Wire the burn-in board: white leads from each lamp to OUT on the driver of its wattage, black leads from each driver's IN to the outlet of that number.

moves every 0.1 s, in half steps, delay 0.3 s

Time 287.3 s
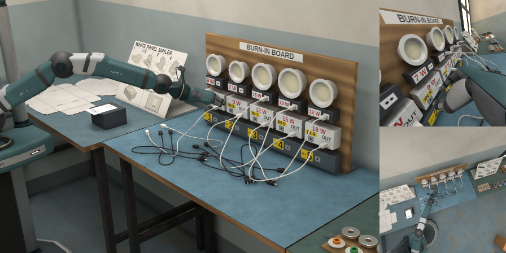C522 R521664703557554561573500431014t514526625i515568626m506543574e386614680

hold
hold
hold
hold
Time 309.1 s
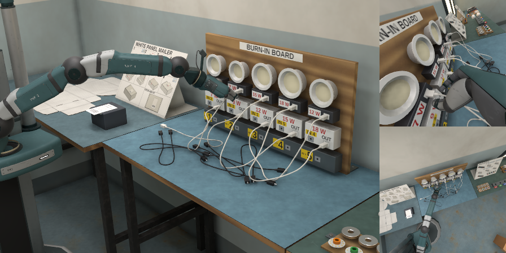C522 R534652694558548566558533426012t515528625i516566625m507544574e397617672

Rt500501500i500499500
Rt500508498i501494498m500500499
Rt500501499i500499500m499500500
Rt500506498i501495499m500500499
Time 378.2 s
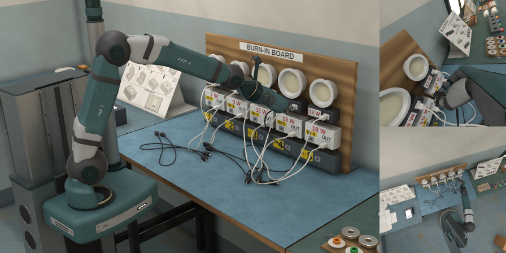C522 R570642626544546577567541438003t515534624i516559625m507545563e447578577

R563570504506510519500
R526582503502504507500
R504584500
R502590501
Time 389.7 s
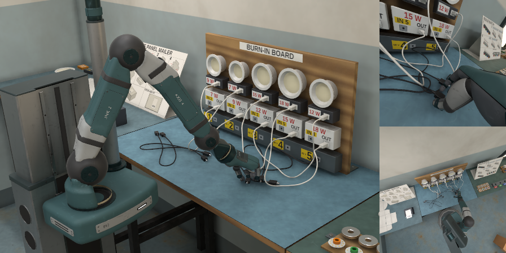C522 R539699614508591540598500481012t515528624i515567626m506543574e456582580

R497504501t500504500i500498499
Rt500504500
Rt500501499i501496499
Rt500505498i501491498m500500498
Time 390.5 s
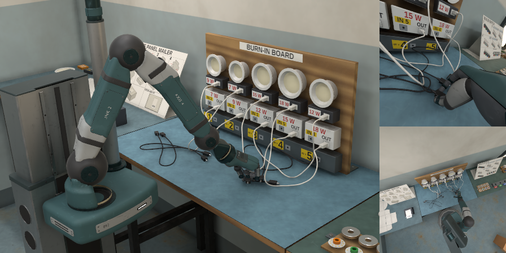C522 R539699614508591540598500481003t516535624i516563625m506544574e456582580

R481462487500502500500t500504499i500496499m500500497
R480456484m500500497
R485466488500502500500m500500497
R494482493
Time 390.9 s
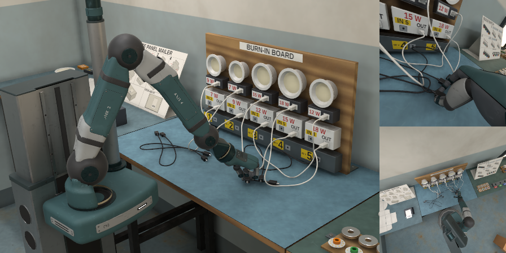C522 R538697614508591540598500481002t516535624i516561625m506544570e454581579

hold
R500500500
hold
hold
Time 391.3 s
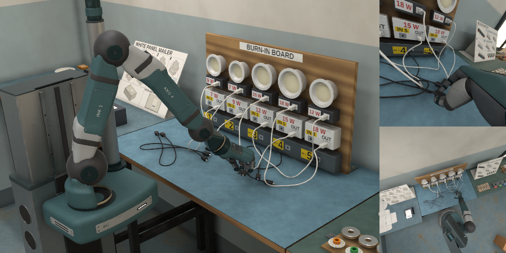C522 R535691611508591540598500480003t515535624i515562625m506544567e446578576

hold
hold
hold
hold
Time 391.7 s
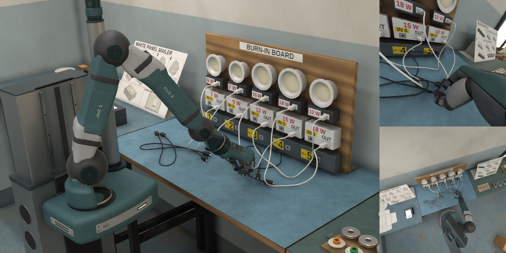C522 R535691611508591540598500480003t515535624i515562625m506544566e446578576

R494456498
R491416495498498499500
R496402482489492500500
R510422467478484502500
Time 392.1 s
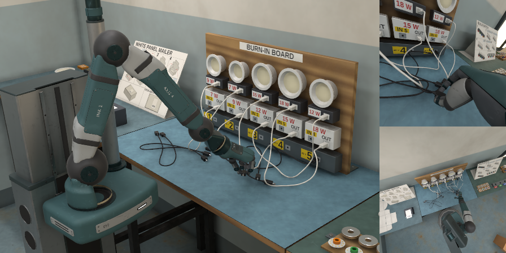C522 R535691611508591540598500480003t515535624i515562625m506544566e446578576

R530460447461470502500t501506499i501494499
R542498432450458503500t501504499i501496499
R540546444460466504500t501505499i501495499
R531580467478480502500t501506498i501494498
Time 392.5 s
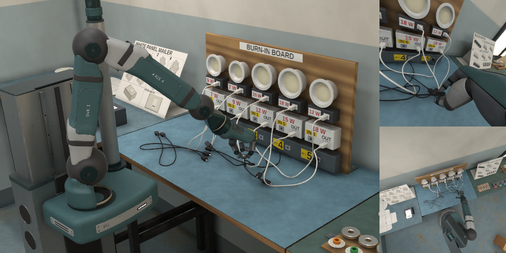C522 R536673606505595530599499488003t515535624i515562625m506544566e434575572

R519592484t500507498i500493498m500501499
R513588488498500499500t501508498i501492498m500501498
R509570486500504500500t501509497i501491497m500501498
R506552483498502499500t501508498i501492498m500500498
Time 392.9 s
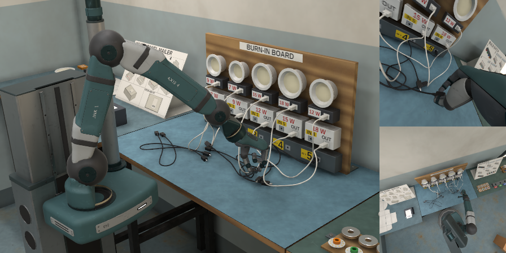C522 R542681596499600508600500508003t516535624i516562625m506544566e444577573

R504532482491490497500t500504499i500496499m500500499
R502522484481476495500m500500501
R501512485472466494500m500499502
R500506487472462496500m500499503
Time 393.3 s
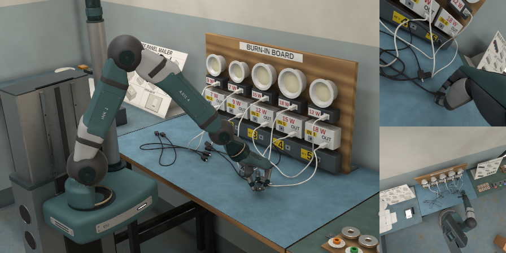C522 R545697593499600506600500508003t515535624i515562625m506545564e455581574

R501502492480474497500
hold
Rt501505499i501495499
Rt501506498i501494498m500501499
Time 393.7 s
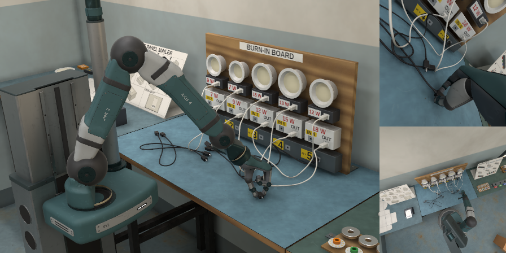C522 R545699590503599490596500528003t515535624i515562625m507544565e457582574

Rt501505499i501495499
Rt500502500i500498500m500500499
Rt500499500i500501500m500499501
Rt500497500i500504500
Rt500495500i500506500
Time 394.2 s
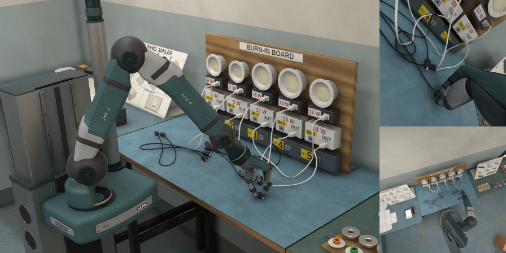C522 R545699590505599487594500533003t516535624i516562625m507545565e457582574

Rt499491500i499507500m500500502
Rt499491500i499507500m500501504
Rt499492500i499506500
Rt500494500m500501504
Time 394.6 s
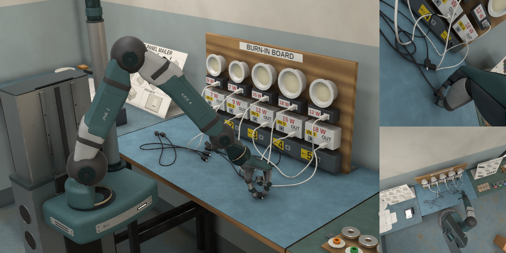C522 R545699590505599487594500533006t516533624i516564625m507544566e457582574

Rt500496500
R500498500t500503500i500498500m500499504
R499486502t502515497i502488497m500499501
R499470502t503527493i504477493m500500497
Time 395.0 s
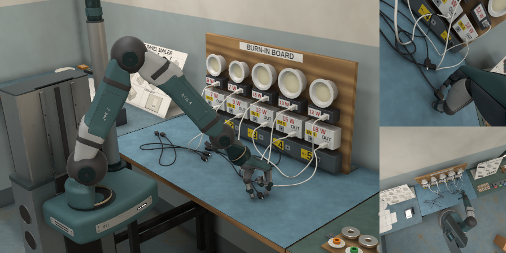C522 R545699590505599487594500533019t515523624i515570625m507544571e457582574

R499454504t503530489i504473490m500500497
R498448506500498500500t499490503i498509503m499500502
R497444509
R497448509500498500500t499484504m500500502
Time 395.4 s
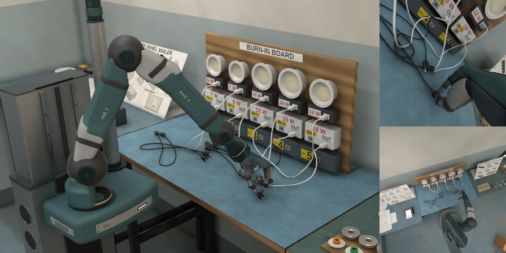C522 R545696590504599487594500533000t516536622i517558622m507544572e455581574

R498466506m500500501
hold
R500498500
hold
